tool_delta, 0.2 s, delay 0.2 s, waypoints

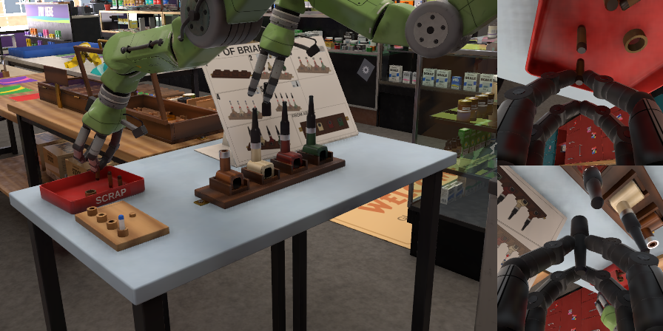R 17 218 1154, -34 94 3, -7 1 -100, 7, tips 19 -11 146, 18 12 146, -18 5 145, -18 -5 145. L -348 341 1086, -44 89 15, -33 -1 -94, 3, tips 18 9 147, 18 -11 147, -18 -5 145, -18 6 145. Base. Camera 401, -1 32 95, 100 3 0

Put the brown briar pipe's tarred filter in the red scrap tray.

R500500499500500501493t500516493i500475488m500480489r500520489 L505498510501499499497t500488494i500519492m500514493r500486493 B500500500
